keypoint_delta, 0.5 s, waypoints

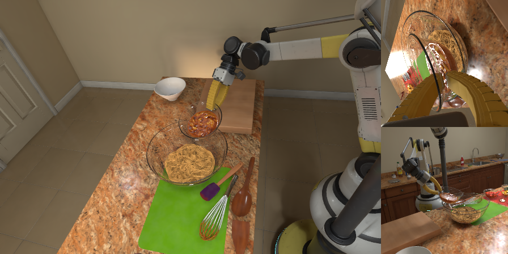R 8 636 755, -44 74 -50, 49 67 56, 6. Camera 858, -9 69 72, 99 12 0

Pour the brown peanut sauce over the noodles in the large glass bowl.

R450467482556554545551534546
